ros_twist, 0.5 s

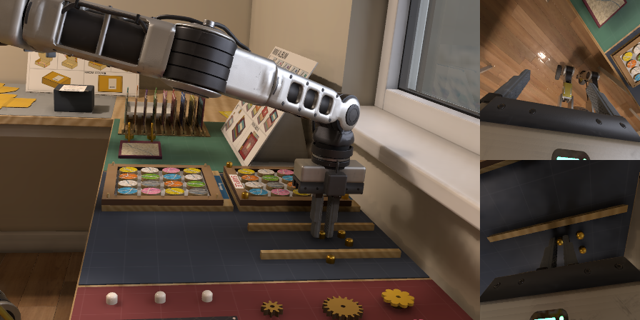R 503 -478 16, 0 0 -100, 84 -55 0, 13. L 324 240 249, 0 0 -100, 0 -100 0, 110. Base. Camera -228 -1014 384, 67 69 -27, 73 -68 7

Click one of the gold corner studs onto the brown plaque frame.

right_twist: {linear: {x: 0.000, y: 0.001, z: 0.011}, angular: {x: 0.00, y: 0.00, z: 0.00}}
right_gripper: {position: 0.006}
left_twist: {linear: {x: 0.000, y: 0.000, z: 0.000}, angular: {x: 0.00, y: 0.00, z: 0.00}}
left_gripper: {position: 0.110}
cmd_vel: {linear: {x: 0.000, y: 0.000}, angular: {z: 0.000}}
